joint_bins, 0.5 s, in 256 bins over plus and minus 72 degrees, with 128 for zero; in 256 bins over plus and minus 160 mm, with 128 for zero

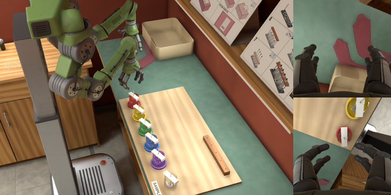R joints -36 -35 74 75 119 149 -49, 352 -2 146, 0 0 -100, -92 -39 -1, 64, tips 18 -39 141, 18 41 142, -18 41 142, -18 -41 142. L joints 22 -22 80 53 122 145 26, 451 346 167, 0 0 -100, -26 97 0, 126, tips 18 74 147, 18 -74 146, -18 -74 147, -18 74 147. Torso joints 828. Base. Camera 8 -1431 1301, 22 73 -65, 95 -30 -2

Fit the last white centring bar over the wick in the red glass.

112 146 124 116 124 133 139 253 128 107 129 128 151 129 128 151 129 128 106 129 128 128 128 128 128 128 128 255 128 128 128 128 128 128 128 128 128 128 128 128 128 128 128 128
